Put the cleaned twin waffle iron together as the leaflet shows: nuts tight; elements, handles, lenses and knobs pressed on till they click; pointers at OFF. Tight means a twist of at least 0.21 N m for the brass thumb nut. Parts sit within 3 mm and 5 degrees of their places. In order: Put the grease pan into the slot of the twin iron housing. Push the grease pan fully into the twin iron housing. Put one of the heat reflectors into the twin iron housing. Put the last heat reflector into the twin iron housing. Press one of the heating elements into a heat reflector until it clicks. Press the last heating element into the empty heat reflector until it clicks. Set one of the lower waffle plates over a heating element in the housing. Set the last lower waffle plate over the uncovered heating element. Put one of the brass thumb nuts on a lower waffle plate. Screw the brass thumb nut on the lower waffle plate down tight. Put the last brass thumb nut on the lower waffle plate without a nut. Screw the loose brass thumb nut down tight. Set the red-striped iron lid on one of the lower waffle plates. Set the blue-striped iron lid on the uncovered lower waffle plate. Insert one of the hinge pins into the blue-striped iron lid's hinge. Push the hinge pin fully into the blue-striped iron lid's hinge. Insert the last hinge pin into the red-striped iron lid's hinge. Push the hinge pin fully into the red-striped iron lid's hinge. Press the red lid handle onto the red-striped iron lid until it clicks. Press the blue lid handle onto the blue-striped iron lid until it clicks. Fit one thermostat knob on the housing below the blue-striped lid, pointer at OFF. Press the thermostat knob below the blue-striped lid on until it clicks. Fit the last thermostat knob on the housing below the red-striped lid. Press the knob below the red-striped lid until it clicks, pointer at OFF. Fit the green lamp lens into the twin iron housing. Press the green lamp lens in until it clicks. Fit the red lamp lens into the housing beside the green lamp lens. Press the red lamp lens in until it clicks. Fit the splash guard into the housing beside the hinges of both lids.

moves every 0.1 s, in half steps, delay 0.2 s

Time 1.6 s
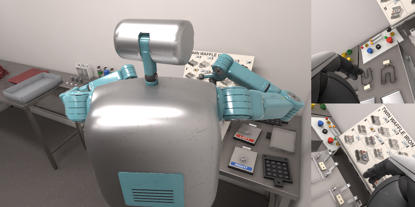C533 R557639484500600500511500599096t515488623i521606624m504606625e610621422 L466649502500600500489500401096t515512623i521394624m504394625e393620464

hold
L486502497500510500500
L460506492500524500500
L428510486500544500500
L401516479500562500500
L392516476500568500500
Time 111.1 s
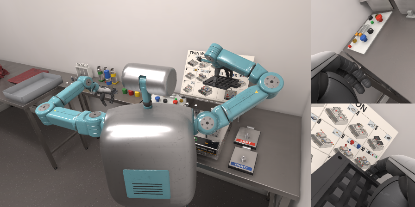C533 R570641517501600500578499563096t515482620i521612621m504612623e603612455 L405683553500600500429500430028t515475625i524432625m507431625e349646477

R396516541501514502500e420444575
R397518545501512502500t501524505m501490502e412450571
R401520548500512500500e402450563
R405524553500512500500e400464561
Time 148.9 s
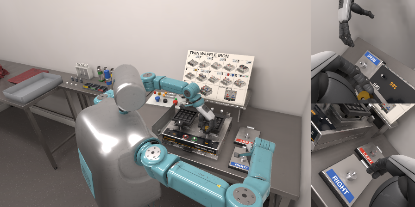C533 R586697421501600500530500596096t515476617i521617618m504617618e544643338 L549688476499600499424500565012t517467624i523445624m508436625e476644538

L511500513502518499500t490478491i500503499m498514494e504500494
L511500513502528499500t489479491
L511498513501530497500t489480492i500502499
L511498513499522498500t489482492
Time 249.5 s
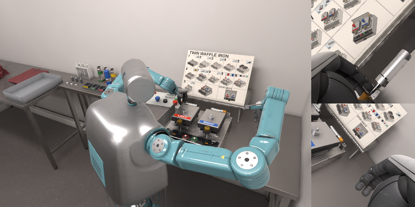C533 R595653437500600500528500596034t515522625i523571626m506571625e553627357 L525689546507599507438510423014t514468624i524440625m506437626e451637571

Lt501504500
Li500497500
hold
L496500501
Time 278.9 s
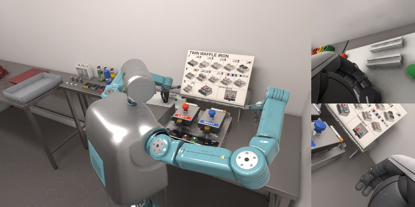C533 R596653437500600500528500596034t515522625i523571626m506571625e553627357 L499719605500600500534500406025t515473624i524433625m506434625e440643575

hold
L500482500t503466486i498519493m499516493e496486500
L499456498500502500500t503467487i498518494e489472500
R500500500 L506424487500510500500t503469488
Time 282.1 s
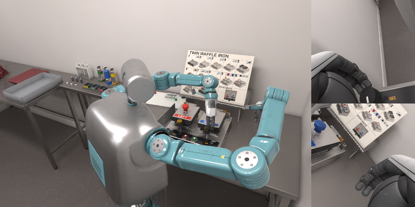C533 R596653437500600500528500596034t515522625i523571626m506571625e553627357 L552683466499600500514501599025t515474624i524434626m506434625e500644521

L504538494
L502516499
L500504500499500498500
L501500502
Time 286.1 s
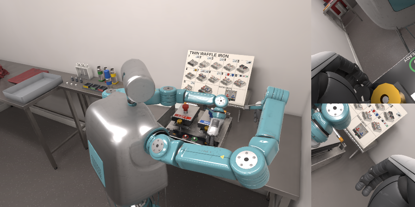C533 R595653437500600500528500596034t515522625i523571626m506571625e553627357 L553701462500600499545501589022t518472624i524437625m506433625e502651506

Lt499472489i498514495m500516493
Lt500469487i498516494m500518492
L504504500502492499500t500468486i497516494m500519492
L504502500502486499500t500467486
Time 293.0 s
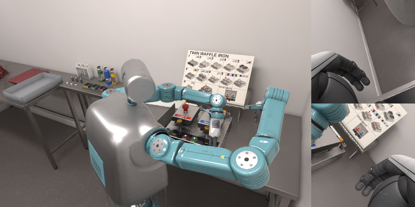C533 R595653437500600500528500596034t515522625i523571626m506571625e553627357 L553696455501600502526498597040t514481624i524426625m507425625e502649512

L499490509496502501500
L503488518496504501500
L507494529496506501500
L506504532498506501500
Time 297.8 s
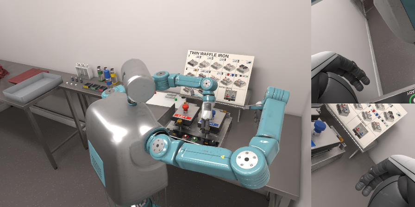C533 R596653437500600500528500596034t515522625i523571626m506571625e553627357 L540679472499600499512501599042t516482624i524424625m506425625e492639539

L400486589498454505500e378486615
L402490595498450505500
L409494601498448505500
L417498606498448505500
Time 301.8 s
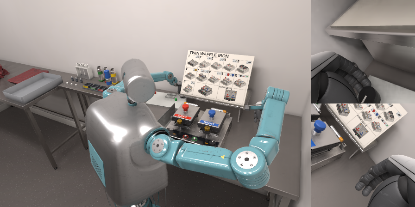C533 R596653437500600500528500596034t515522625i523571626m506571625e553627357 L534719617511598486418501442028t515475625i524432626m506432626e451657571

L500500500t504463484i498518494m499518492
Lt504465485i498518494
Li498520494m500519492
L500502500t502471489i498516495m500516494
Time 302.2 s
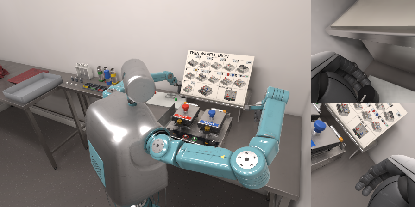C533 R596653437500600500528500596034t515522625i523571626m506571625e553627357 L534719617510598486418501442025t516471624i524432625m506431625e451657571

Lt502476491i498513496m500514495
L500502500t502475491
hold
L500502500
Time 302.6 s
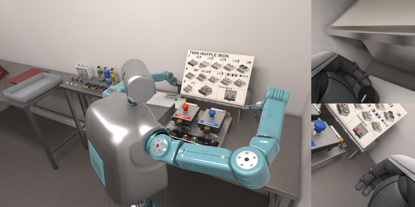C533 R596653437500600500528500596034t515522625i523571626m506571625e553627357 L534719617511598486419501442025t516472624i525432625m506432625e451657571

hold
L499490503
L498466505
L496450506
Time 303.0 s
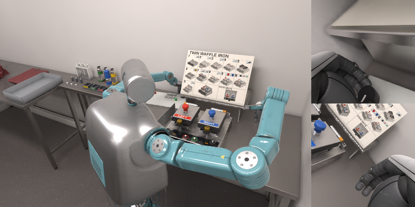C533 R596653437500600500528500596034t515522625i523571626m506571625e553627357 L534718617510598486418500442025t516472624i525432625m506431625e451657571

L494448507
L493450505500502500500
L493452498
L479448478500510500500e458466513
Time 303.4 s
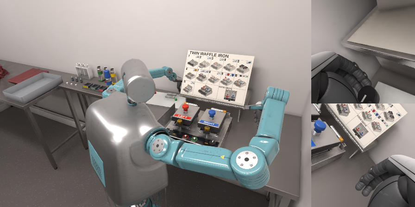C533 R596653437500600500528500596034t515522625i523571626m506571625e553627357 L533708619510598486418501442025t516472624i525432625m506431625e449652572

L457442452500522500500
L437442428498532501500t502473490i497514496
L425448409498540501500t503469488i497516495m499516494
L424456397500544500500t503466485i497518494m499518493
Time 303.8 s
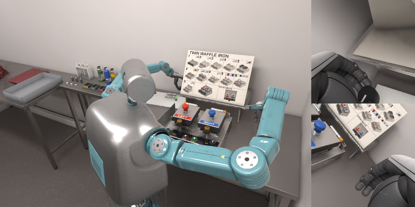C533 R596653437500600500528500596034t515522625i523571626m506571625e553626357 L525696610508599485411501454025t516472624i524432625m506431625e434645575

L429462391500546500500t504464484i497519494
L433466385498548501500
L437472381496550501500e440490489
L446476375496550501500
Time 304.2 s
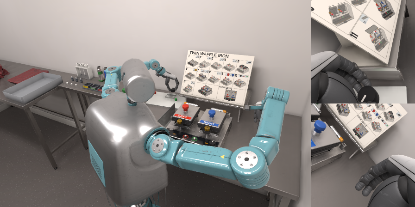C533 R596653437500600500528500596034t515522625i523571626m506571625e553627357 L509687587503599484401501486025t516472624i523432625m505432625e414644574

L453478372498550501500
L463482368498552501500
L471486367498552501500
L480492364498552501500
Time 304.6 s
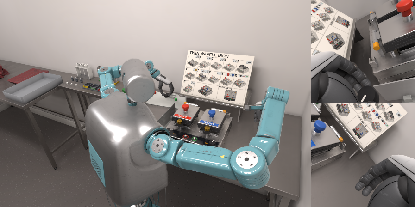C533 R596653437500600500528500596034t515522625i523571626m506571625e553626357 L498682560497599484403501523025t516471624i523432625m505432625e406643573

L488496363498550501500
L497500361498550501500e559490513
L505506360498550501500e583488514
L512514362498548501500t503465485e605490510
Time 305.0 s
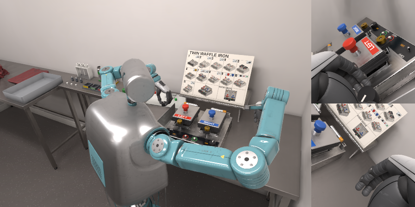C533 R596653437500600500528500596034t515522625i523571626m506571625e553626357 L495681531491599486417500556025t516471624i523432625m505432625e413642574

L518524366498546501500
L521538380498540501500
L521554401498532501500
L516554433497522499500
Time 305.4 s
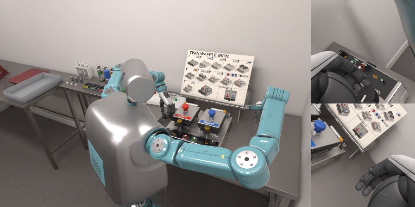C533 R596653437500600500528500596034t515522625i523571626m506571625e553626357 L498686503486599490441500581025t516472624i523432625m505432625e438641575

L508542467497510499500
L502524488
L501510497t501471488i498516495m500515494
Lt501475491i499513496m501513495
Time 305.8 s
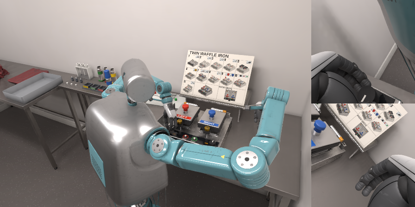C533 R596653437500600500528500596034t515522625i523571626m506571625e553626357 L500695493485598491449500586025t516472624i523432625m505432625e448646572

hold
hold
L500500500500502504500
L500504500498504512500
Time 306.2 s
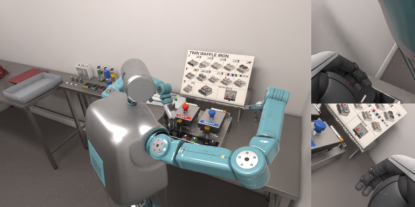C533 R596653437500600500528500596034t515522625i523571626m506571625e553626357 L500696493485598491449501586025t515472624i524433625m507432625e448646572

L500506500498504512500
L501508502
L498508501501500502500
L500510500e504496499
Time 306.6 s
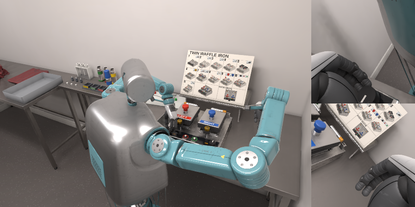C533 R596653437500600500528500596034t515522625i523571626m506571625e553626357 L500697493479597490451498587025t515472624i525433625m507432625e451647572

L500510500t503472490i497514496
L501508502t503474491i497513497m499513496
L500508500
L500510500i498513496
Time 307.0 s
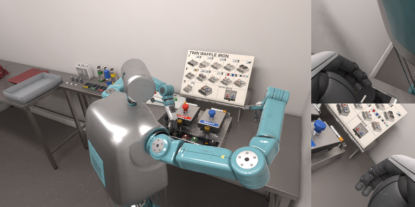C533 R596653437500600500528500596034t515522625i523571626m506571625e553626357 L500699493478597490451498587025t515472624i524432625m507431625e451647572

L500508500
Lt503473490i498515495m499514495
Lt503469488i498516495m499516494
Lt504466485i497518494m499517493
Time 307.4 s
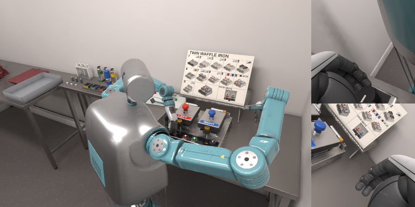C533 R595653437500600500528500596034t515522625i523571626m506571625e553626357 L500699493479597490451498587025t515472624i524432625m506432625e451648572

Lt504464484i497519494m500518493
Lt506453474i496525490m499524489
Lt507450471i496527489m499526488
Lt507450470i496528488m499526487
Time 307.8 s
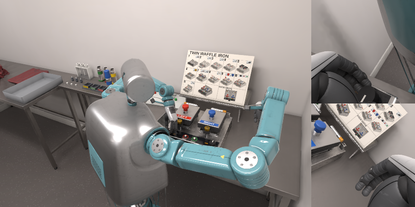C533 R595653437500600500528500596034t515522625i523571626m506571625e553626357 L500699493479597490451498587024t515472624i524433625m506432625e451648572

hold
L501510504
L499512503t500450469i505530488m502523488
L498516501
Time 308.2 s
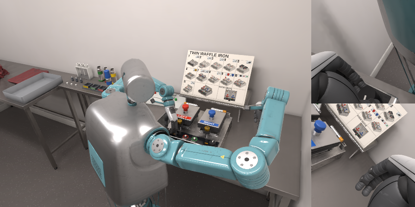C533 R596653437500600500528500596034t515522625i523571626m506571625e553626357 L500700493479597490451498587023t523471624i515431624m504435624e451648572

L496520501t497450470m499523489
L496524500i494527489
L499524503t507450470i492522491m496525489
L507528506
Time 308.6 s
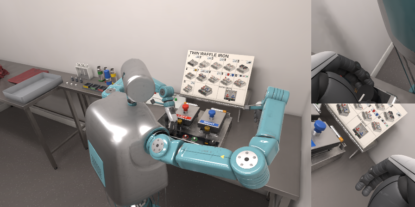C533 R595653437501600500528500596034t515522625i523571626m506571625e553626357 L499701492479597489451499587019t515470623i528440623m501433622e451649572

L507532506
L505534507
L503500501500500500500t501453470m506521493
L503500503
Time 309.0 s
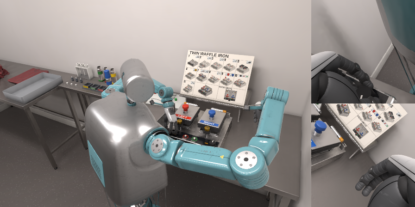C533 R595653436501600500528500596034t515522625i523571626m506571625e553626357 L499701492481598489451500587014t525467623i525439624m500436620e450649572

Lt497457472i495520491m504521492
Lm500523489
hold
hold
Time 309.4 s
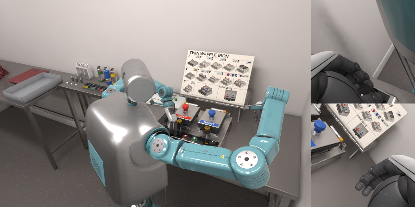C533 R595653437500600500528500596034t515522625i523571626m506571625e553626357 L499701492481598489452501587013t528464622i525438624m502435622e450649572

L503500501500500500500t495460475m504521491
Lt494463478i497519492m505519493
hold
hold
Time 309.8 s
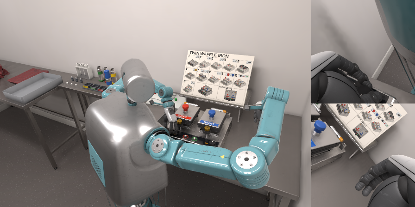C533 R595653437500600500528500596034t515522625i523571626m506571625e553626357 L499701492482598489452501588011t528464622i524438624m500437622e450650572

Lt493462478i495518493m501521491
R500502500
L500500500500500500500
hold
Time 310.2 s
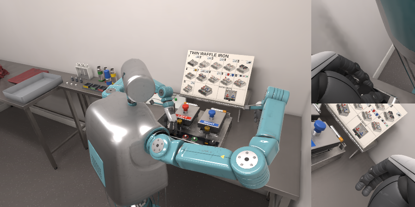C533 R595653437500600500528500596034t515522625i523571626m506571625e553626357 L499701492482598489452501588012t528464622i524438624m501436623e450649572

hold
hold
Lt496464480m506520490
Lt496482493i499509497m503510496
Lt499500500i500501500m499501500
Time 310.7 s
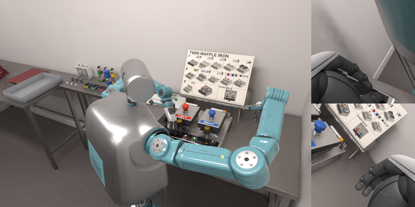C533 R595653437500600500528500596034t515522625i523571626m506571625e553627357 L499701492483598488452502588012t528464622i524438624m500436623e449650572

Lt499500500i499499500m496501500
Lt499500500i499498500m498499500
Lt499500499i499498500m499498500
Lt498503500i499497500m499496501
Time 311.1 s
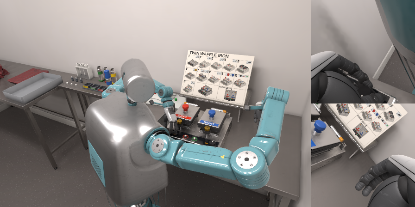C533 R595653437500600500528500596034t515522625i523571626m506571625e553627357 L499701492482598488452502588017t529467623i524436625m500435623e449650572

Lt492514501i500489500m502486502
Lt488517501i500486500m505482502
Lt487515501m506480502
Lt493505501i500497501m508484502
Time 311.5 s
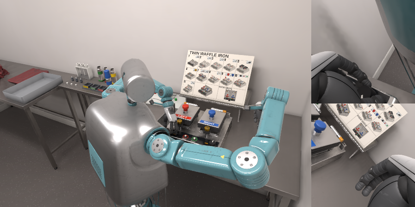C533 R596653437500600500528500596034t515522625i523571626m506571625e553626357 L500700492482598489452501587030t525475623i524429625m500429623e449649572

L500500500501500502500i500502501m507489502
L497496499501498504500t500498500m506493501
L497492499506492498500t500498500i500502500m504497501
L498492501509484490500m499505500
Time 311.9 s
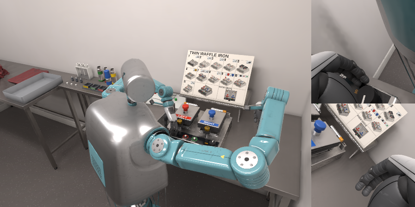C533 R596653437500600500528500596034t515522625i523571626m506571625e553627357 L500700493482598489451501587051t515484624i524423626m509411625e450649572

L498492501512480487500m496510500
L498494501511480485500m495511500
L500494500511480485500m497509500
L500494500510482487500m499506500
